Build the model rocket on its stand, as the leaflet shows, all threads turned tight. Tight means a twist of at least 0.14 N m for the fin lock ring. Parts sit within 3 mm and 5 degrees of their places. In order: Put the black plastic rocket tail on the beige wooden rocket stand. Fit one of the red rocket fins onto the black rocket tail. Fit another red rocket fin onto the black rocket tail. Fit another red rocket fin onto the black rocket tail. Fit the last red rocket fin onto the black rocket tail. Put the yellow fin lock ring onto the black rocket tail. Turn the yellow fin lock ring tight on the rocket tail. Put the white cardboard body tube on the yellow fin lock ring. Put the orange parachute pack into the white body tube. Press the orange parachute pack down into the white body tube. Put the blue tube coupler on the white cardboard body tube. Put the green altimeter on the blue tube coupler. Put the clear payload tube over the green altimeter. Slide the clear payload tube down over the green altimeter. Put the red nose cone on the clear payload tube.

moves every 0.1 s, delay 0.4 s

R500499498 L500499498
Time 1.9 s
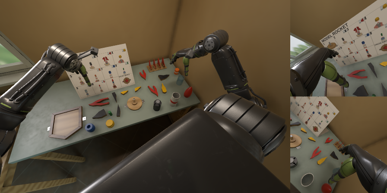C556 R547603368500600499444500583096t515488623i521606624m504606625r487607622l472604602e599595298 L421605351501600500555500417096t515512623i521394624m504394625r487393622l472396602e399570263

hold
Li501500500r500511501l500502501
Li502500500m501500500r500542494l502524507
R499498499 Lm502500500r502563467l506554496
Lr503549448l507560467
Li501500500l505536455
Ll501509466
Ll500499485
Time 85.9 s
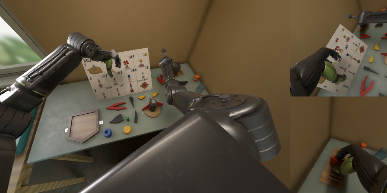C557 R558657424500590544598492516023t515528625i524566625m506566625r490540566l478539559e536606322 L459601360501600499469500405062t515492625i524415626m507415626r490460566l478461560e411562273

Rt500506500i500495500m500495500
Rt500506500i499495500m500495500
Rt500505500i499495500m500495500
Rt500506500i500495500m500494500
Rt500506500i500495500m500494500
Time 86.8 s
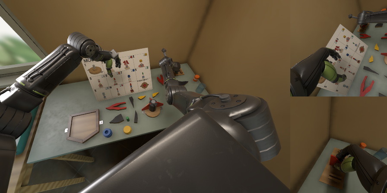C556 R558656424500590544598492516003t515538625i524557625m506556626r490540566l478539559e536606322 L459600360501600499469500405062t515492625i524415626m507415626r490460566l478461560e411562273

Rt506540476i496481490m499481488
Rm498481488r500500497l501500497
Rt505537478r500500497
Rl500500498
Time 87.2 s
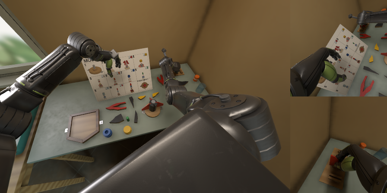C556 R558656424500590544598492516000t515540625i524554626m506554626r490540566l479539559e536606322 L459600360501600499469500405062t515492625i524415626m507415626r490460566l478461560e411562273

Ri499480490r500500497l500500498
hold
Rr500501497l500501498
Ri495482491l500501498
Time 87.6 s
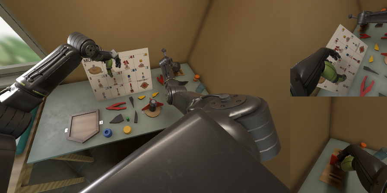C557 R558656424500590544598492516000t514543624i520555625m506553625r490540562l479539556e536606322 L459600360501600499469500405062t515492625i524415626m507415626r490460566l478461560e411562273

hold
Ri494484492r500501499l500501499
hold
R500496498
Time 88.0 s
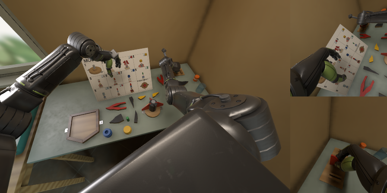C556 R558657424500590544598492516000t515542624i525554625m506553625r490540558l479540553e536606322 L459600360501600499469500405062t515492625i524415626m507415626r490460566l478461560e411562273

R500486498t505539477i492486493r499501499l500501499
R500474498
R500461499
R500453499
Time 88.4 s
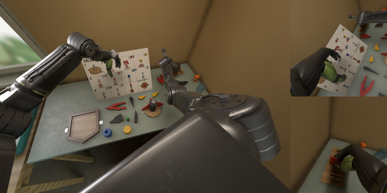C556 R558656424500590544598492516000t515541624i528551624m506554625r490541557l478541552e536606322 L459600360501600499469500405062t515492625i524415626m507415626r490460566l478461560e411562273

R500454498
R500461498t507539477i491485493m498480488r500501500
R500478498
R500492499
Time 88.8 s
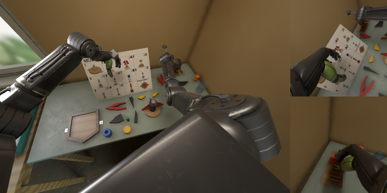C557 R558647424500590544598492516000t515541624i528551624m506554625r490542556l478542551e536606321 L459600360501600499469500405062t515492625i524415626m507415626r490460566l478461560e410562273

hold
hold
Rt507539477i491484492
B499506496
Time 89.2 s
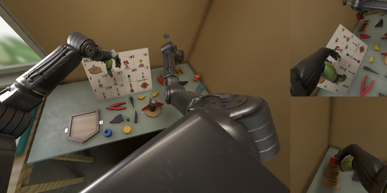C556 R558631424500590544598492516000t515541624i528551624m507554626r490543556l478542551e535605323 L459600360501600499469500405062t515492625i524415626m507415626r490460566l478461560e411562273

B496516489
B493528481
R497495494501500499500 B491539474
R497495495 B490548468
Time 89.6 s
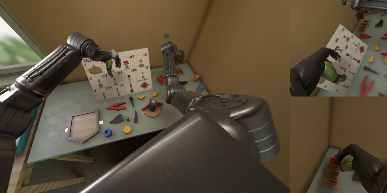C557 R558631424500590544598492516000t515541624i527551624m507554626r490543556l478542551e534605323 L459600360501600499469500405062t515492625i524415626m507415626r490460566l478461560e411562273

Rt508539477i494483491 B489555464
B488559461
R501500500 B487562458
B487564457
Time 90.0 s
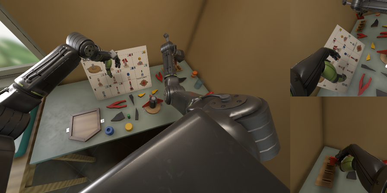C557 R557632423500590544598492516000t515541624i526552625m507554625r490543556l478542551e533605321 L458600359501600499469500405062t515492625i524415626m507415626r490460566l478461560e408562271

B487562458
B488558461
B489552465
B490545470
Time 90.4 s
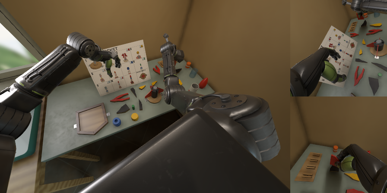C557 R557631424501590544598491516000t515542624i521554625m507552625r490543556l478542551e534605322 L459601360501600499469500405062t515492625i524415626m507415626r490460566l478461560e410562273

B492536476
B495525483
B497514490
hold
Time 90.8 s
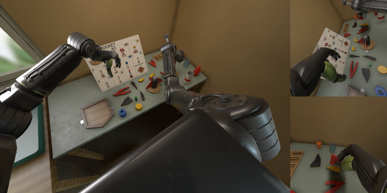C556 R558631425501590544598491516000t516542624i520554625m507552625r490543556l478542551e535605324 L459600360501600500469500405062t515492625i524415626m507415626r490460566l478461560e411562274

Rt506538477m498483489
hold
hold
hold
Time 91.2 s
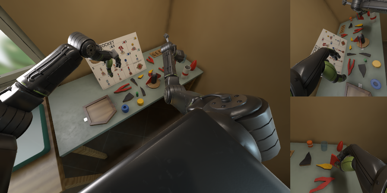C556 R558631425501590544598491516000t516542624i520554625m507552625r490543556l478542551e536605324 L460600360502600500469500405062t515492625i524415626m507415626r490460566l478461560e412562274

Rt505537478
hold
hold
hold
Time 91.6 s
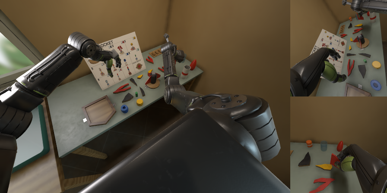C557 R558632424501590544598492516000t516542624i520555625m506552625r490543556l478542551e534605322 L459601360501600499469500405062t515492625i524415626m507415626r490460566l478461560e410562272

hold
R491494489500497500500
R482490479500494500500t504537479
R475489470500492500500
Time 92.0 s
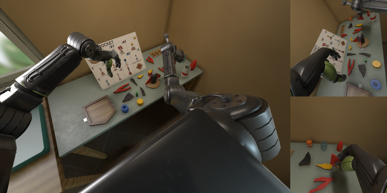C556 R558631424501590544598491516000t515542624i520555625m506552625r490543556l478542551e535605323 L459600360501600499469500405062t515492625i524415626m507415626r490460566l478461560e411562273

R471489467500491500500e502520475
R469489465500490500500e513519476
R469490464500490500500e516516478
R468491464500490500500e517513481
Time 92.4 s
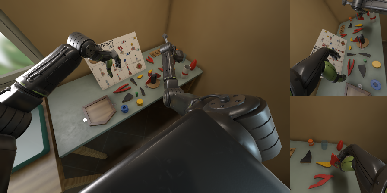C557 R554630420499590544598492520000t515542624i520555625m506552625r490543556l478542551e533609318 L459601360501600499469500405062t515492625i524415626m507415626r490460566l478461560e410562273

R467492464499490500500t503537479i499480490m499483490e511511482
R467493464499489500500e510509483
R468496465500489500500e511508484
R474502470500491500500t503538478i497483491e508507485
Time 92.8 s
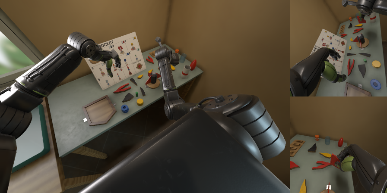C556 R541625406493590544594491534000t515542624i520555625m506552625r490543556l478542551e536617307 L459600360501600499469500405062t515492625i524415626m507415626r490460566l478461560e411562273

R480508478499493501500e504506486
R488514487i498481491m499482489e507503490
R496517495500499500500i501478489e509502493
R500511499t503537479i500479490
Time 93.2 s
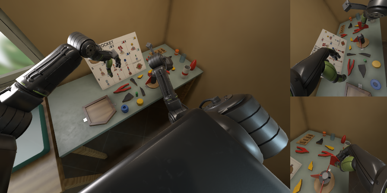C556 R526623390486590542587491548000t515542624i523554625m506553625r490543556l478542551e542622299 L459600360501600499469500405062t515492625i524415626m507415626r490460566l478461560e411562273

R500503499t502537478i497483492
hold
hold
hold
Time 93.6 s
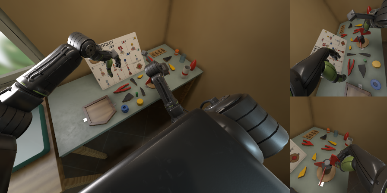C556 R521629385483590540584492554000t515542624i523554625m506553625r490543556l478542551e545624294 L459601360501600499469500405062t515492625i524415626m507415626r490460566l478461560e411562273

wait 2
R502501499499498499500
R504504500499496499500
hold
R502500499
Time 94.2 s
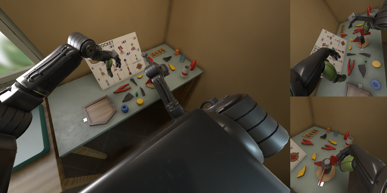C556 R521630385483590540584492554000t515542624i523554625m506553625r490543556l478542551e545624294 L459601360501600499469500405062t515492625i524415626m507415626r490460566l478461560e411562273

hold
hold
hold
hold
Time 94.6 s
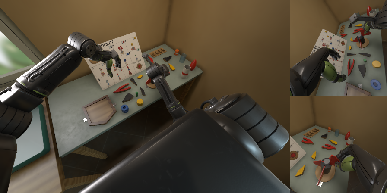C556 R522631385482591539582492557000t515542624i523554625m506553625r490543556l478542551e547624293 L459601360501600499469500405062t515492625i524415626m507415626r490460566l478461560e411562273

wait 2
R499499498
R499501498
R500503499
R500504499
R500504499
hold
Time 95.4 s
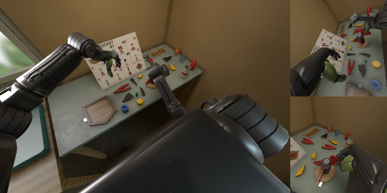C556 R522632385483591539582492557000t515542624i523554625m506553625r490543556l478542551e547624293 L459601360501600499469500405062t515492625i524415626m507415626r490460566l478461560e411562273

hold
hold
hold
hold
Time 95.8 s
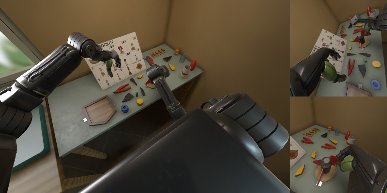C556 R522634385483591539582492557000t515542624i523554625m506553625r490543556l478542551e547624292 L459601360501600499469500405062t515492625i524415626m507415626r490460566l478461560e411562273

R499502499
R499506499
R500509498
R500510498
R500513499
R499515499
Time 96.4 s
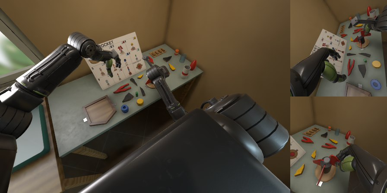C556 R522635385483591539582492557000t515542624i523554625m506553625r490543556l478542551e547624292 L459601360501600499469500405062t515492625i524415626m507415626r490460566l478461560e411562273

R499515499
R500515499500500500500
R500513498
R500510498t502537479m498481488
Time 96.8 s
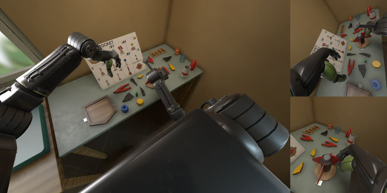C556 R522641385483591539582492557000t515542624i523554625m506553625r490543556l478542551e547625290 L459601360501600499469500405062t515492625i524415626m507415626r490460566l478461560e411562273

R500507499
R500505499
Re502499503
hold
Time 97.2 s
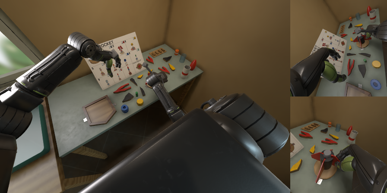C556 R521647385483591539582492557000t515542624i523554625m506553625r490543556l478542551e547626288 L459601360501600499469500405062t515492625i524415626m507415626r490460566l478461560e411562273

hold
hold
hold
Rt500520492i499492497m499490495
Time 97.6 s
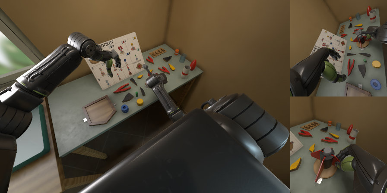C556 R522650385483591539582492556000t515542624i523554625m507553625r490543556l478542551e548626287 L459601360501600499469500405062t515492625i524415626m507415626r490460566l478461560e411562273

Rt500501500i500499500m500499500
Rt500498500i500502500m500502500
Rt500497500i500504500m500504500
Rt500490499i500511500m500510499r500499502l500499501
Rt500477499i500523500m499521499r500497503l501497503
Rt500470499i500529500m499524500r500498506l500499504
